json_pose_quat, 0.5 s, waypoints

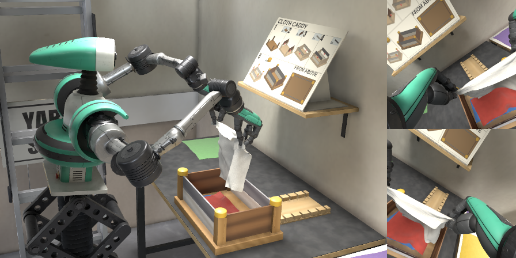R 460 -381 1138, -1 13 -99, 100 0 -1, 0, tips 16 40 125, 25 49 125, 6 49 125, -10 43 56, -22 42 51. L 459 -186 1145, 1 -7 -100, -100 0 -1, 0, tips 13 -40 125, 24 -49 125, 7 -51 127, -10 -43 56, -22 -42 51. Base. Camera -215 -1569 1660, 37 87 -34, 92 -38 2
{"right": {"position": [0.460, -0.381, 1.138], "rotation": [0.050, -0.705, -0.706, -0.044], "gripper": 0.000, "thumb": [0.016, 0.040, 0.125], "index": [0.025, 0.049, 0.125], "middle": [0.006, 0.049, 0.125], "ring": [-0.010, 0.043, 0.056], "little": [-0.022, 0.042, 0.051]}, "left": {"position": [0.459, -0.186, 1.145], "rotation": [0.024, 0.707, -0.706, 0.028], "gripper": 0.000, "thumb": [0.013, -0.040, 0.125], "index": [0.024, -0.049, 0.125], "middle": [0.007, -0.051, 0.127], "ring": [-0.010, -0.043, 0.056], "little": [-0.022, -0.042, 0.051]}, "base": [0.000, 0.000, 0.000]}

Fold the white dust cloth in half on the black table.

{"right": {"position": [0.461, -0.383, 1.138], "thumb": [0.021, 0.081, 0.101], "index": [0.016, 0.028, 0.115], "middle": [0.004, 0.029, 0.112], "ring": [-0.011, 0.042, 0.056], "little": [-0.021, 0.041, 0.051]}, "left": {"position": [0.459, -0.184, 1.144], "rotation": [0.025, 0.708, -0.705, 0.028], "thumb": [0.020, -0.083, 0.100], "index": [0.017, -0.029, 0.115], "middle": [0.003, -0.029, 0.112], "ring": [-0.011, -0.043, 0.056], "little": [-0.021, -0.042, 0.051]}}
